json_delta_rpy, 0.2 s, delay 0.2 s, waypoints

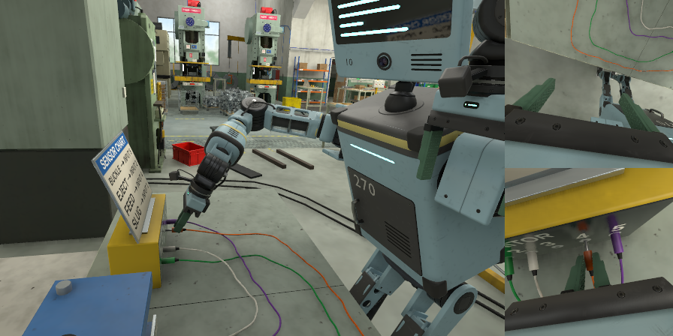R 623 -197 920, 49 -3 -87, -7 -100 0, 14. L 272 335 1240, 0 0 -100, 0 -100 0, 110. Base. Camera 649 603 1374, -28 -91 -32, -96 28 5

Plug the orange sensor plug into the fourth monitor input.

{"right": {"position": {"x": 22.1, "y": -1.2, "z": 0.6}, "rotation": {"roll": 0.0, "pitch": -0.8, "yaw": 0.0}, "grip": 0.00}, "left": {"position": {"x": 0.7, "y": -0.1, "z": 0.3}}, "base": {"forward": 0.0, "left": -0.4, "turn_left": 0.0}}
